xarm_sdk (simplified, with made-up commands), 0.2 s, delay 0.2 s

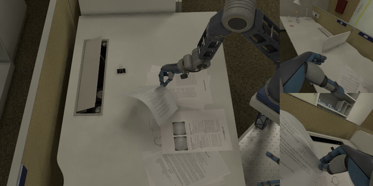R 493 -547 916, 46 -1 -89, 14 -99 9, 0, tips 12 31 105, 19 40 105, 5 42 105, -9 36 47. L 627 20 1111, 16 -83 -53, -85 -38 35, 81, tips 13 10 103, 18 -89 104, 3 -89 105, -11 -90 102. Camera 1188 118 2193, -37 -45 -81, -71 70 -5
right.set_servo_cartesian([492.9, -547.1, 916.0, 174.2, -27.1, 11.0])
right.set_gripper_position(0)
right.move_thumb(12.1, 30.9, 104.9)
right.move_index(19.5, 40.3, 105.0)
right.move_middle(5.2, 42.4, 105.4)
right.move_ring(-8.6, 35.9, 46.8)
left.set_servo_cartesian([627.0, 20.3, 1110.5, 146.7, -50.4, -38.9])
left.set_gripper_position(850)
left.move_thumb(12.6, 10.3, 103.3)
left.move_index(17.8, -89.0, 104.3)
left.move_middle(3.3, -89.5, 105.3)
left.move_ring(-10.6, -90.1, 102.1)

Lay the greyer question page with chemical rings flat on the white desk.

right.set_servo_cartesian([529.0, -530.0, 919.9, 173.3, -29.4, 4.5])
right.move_thumb(13.5, 44.5, 100.5)
right.move_index(17.8, 34.9, 102.8)
right.move_middle(4.5, 37.1, 103.0)
right.move_ring(-8.6, 35.8, 46.8)
left.set_servo_cartesian([626.8, 20.3, 1110.8, 146.7, -50.5, -39.0])
